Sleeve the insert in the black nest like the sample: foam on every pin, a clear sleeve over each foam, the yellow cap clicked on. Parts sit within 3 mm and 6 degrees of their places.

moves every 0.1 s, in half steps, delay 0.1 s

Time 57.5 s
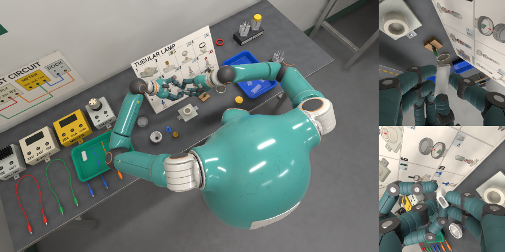C567 R484727393428567517565574480011t500486645i512513647m488515646e595711401 L477730393566567533485468594017t500518646i512485647m488484647e417715306

Rt500505500i500495500m500496500
Ri500495500m500495500
Rt500499500i500500499m500495500
Rt500499500m500494500
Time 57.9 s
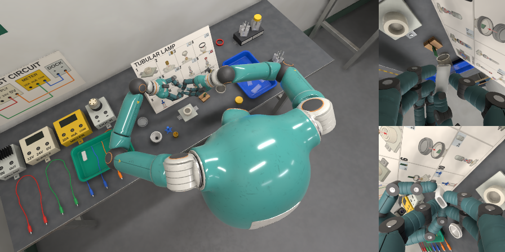C567 R484727393428568517565574480004t500489646i512510647m488512647e595711401 L477730393566567533485468594016t500518646i512485647m488484647e417715306

Ri500500499m500493499
Rt500502500i500499500m500497499
Rt500503499i500498500m500497498 Lt500499499m500499500
hold
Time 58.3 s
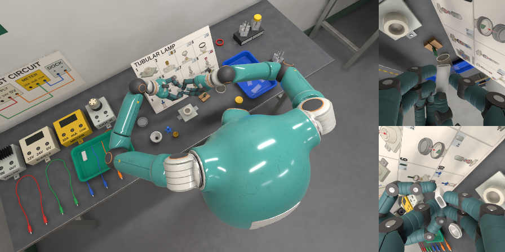C567 R484727393428568517565574480005t500488646i512510646m488510648e595711401 L477730393566567533486468594016t500518646i512485647m488485646e417715306

Rt500503499
Rt500502499i500498499
Rm500496499
hold
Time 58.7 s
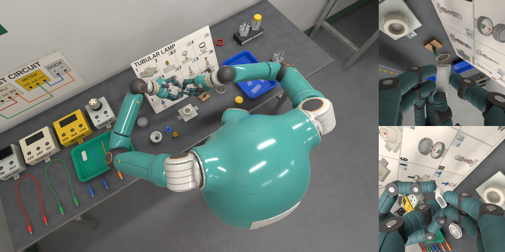C567 R484727393428568517565574480004t500490645i512510647m488511647e595711401 L477730393566567533486468594016t500518645i512485647m488485646e417715306

R498500500
Lt500499500m500500501
L500500500t500501500i500499500m500499500
Lt500502500i500497500m500497500
Lt500504500i500496500m500496500
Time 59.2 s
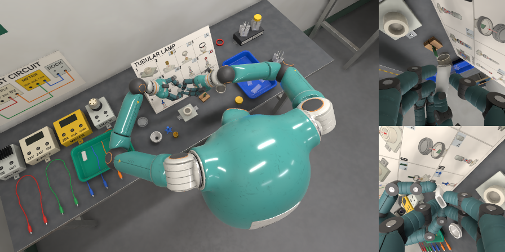C567 R484727393428568517565574480004t500490645i512510646m488511648e595711401 L477730392566567533486468594017t500519645i512485647m488485646e417715306

Lt500503500
Lm500496501
Lt500499500m500495501
L500500500t500499500
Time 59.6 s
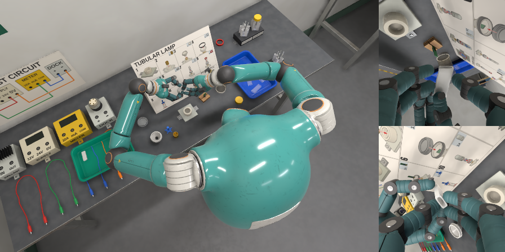C567 R484727393428568517565574480003t500490645i512510646m488511647e595711401 L477730393566567533486468594022t500522646i512481647m488484645e417715306

R500500500 L492492495m500494501
R502498500500502500500 L483484490m500494501
R510492499498502500500 L466476482
R522488500496504500500 L452472475502504504500t500502500i500497500
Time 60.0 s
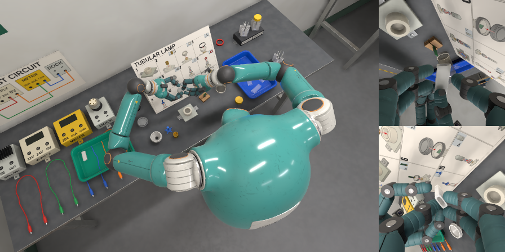C567 R484727393428568517565574480002t500490645i512510646m488508647e595711401 L475728392566567533486468594024t500521646i512481647m488479646e416714305

R540484506486514499500 L441478468503508510500e483478468
R555484512476522498500 L433490463503510512500
R566486519468530497500 L430498461505514515500
R574492524462538496500 L428504459504514517500
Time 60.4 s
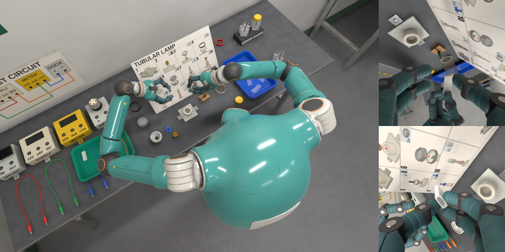C567 R491723393430569517563572470002t500490645i512510646m488507646e601710400 L464724386564570532491466593027t500523646i512479647m488478646e412709298

R576492528460540496500 L428502459504514519500
R576492528460542496500 L428502459504514519500
R576494528462544494500 L430502461504516519500
R576494526462544494500 L430504461504516517500
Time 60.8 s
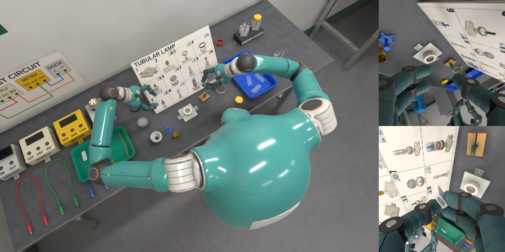C567 R510721399437576516547554430002t500490645i512510646m488507646e613711398 L446724376557577528507462592028t500523646i512478647m488478646e408703289

R576494528462544494500 L428504459504514517500
R576494528464546494500 L428504459504514519500
R576494528466546495500 L428502461502516518500e495482473
R574494528468546495500e552482487 L428502461502518516500
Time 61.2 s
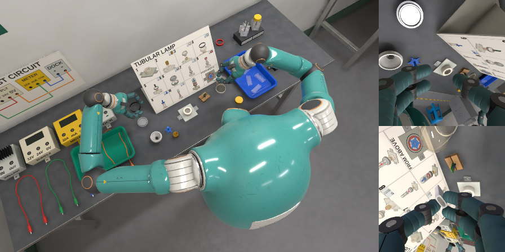C567 R525720404444581514524532408002t500490645i512510646m488507646e624709395 L432725368551582525521460589028t500523646i512478647m488478646e406697281

R573494529469548493500 L430504461501518514500
R573492529469548493500 L430500459500516516500
R573498531471550493500 L430506459500516516500
R571498537473550493500 L428504459502518516500
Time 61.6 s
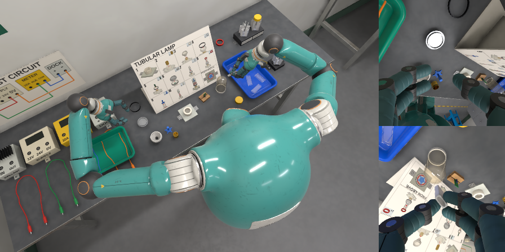C567 R544719411452587512485505401002t500490645i512510646m488507646e635705392 L413726358543588520539462584028t500523646i512478647m488478646e406693276

R566500545473550493500 L428502461502518516500
R561504550473552493500 L428502461500518516500
R561506552475552491500 L430504459500518516500
R561504552477552492500 L430504459500518516500
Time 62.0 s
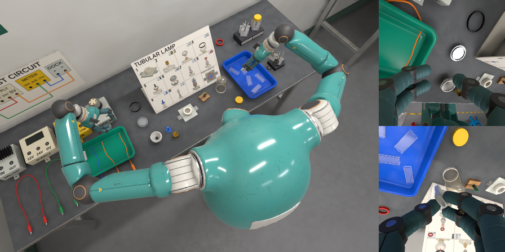C567 R559719420461591509448486416002t500490645i512510646m488507646e642702389 L397727349535592516554466577028t500523646i512478647m488478646e405688272

R561504550479552492500e521472496 L430502459498518516500
R561504552481554492500e522460496 L428504459496518516500
R561504552481554490500 L430504461497518514500
R561504552483554490500 L430504461499518514500
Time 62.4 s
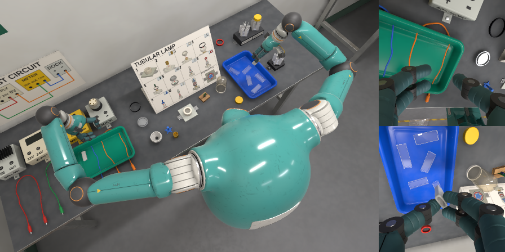C567 R574720431469595507418478447002t500490645i512510646m488507646e647695388 L381728340526596512568473569028t500523646i512478647m488478646e405684271

R561508552483554490500 L428504459499518514500
R561504552485554490500e506464505 L430502461497518514500
R563504553487556491500e506462505 L433508463496520516500
R563504553487556491500 L439516466496520516500
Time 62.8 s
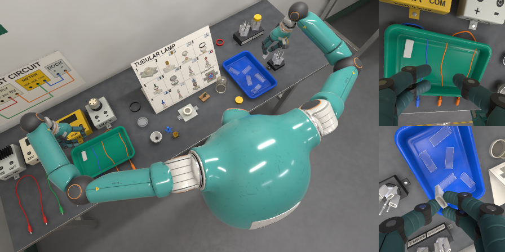C567 R586721441477597505404479482002t500490645i512510646m488507646e648689388 L367728332519598508577480560028t500523646i512478647m488478646e404681272

R561506552489556489500 L454534473497518514500
R561504554491556489500 L471552485497518514500
R561506552491554489500 L489570493495520514500e505532492
R557508550493552489500 L498578500495518512500
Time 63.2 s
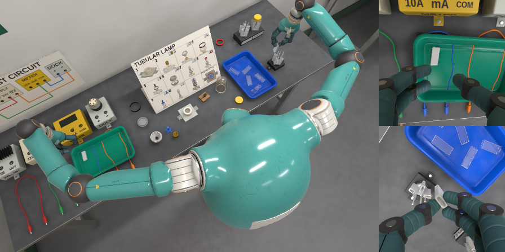C567 R602722454488599503406487532002t500490645i512510646m488507646e646685391 L354736325508600503588491547028t500523646i512478647m488478646e404682273

R548516541495544489500 L500578502497514510500
R535524530497532492500 L500570500497512508500
R520522516498518496500 L502550500
R507518507500508498500 L502530500500502502500
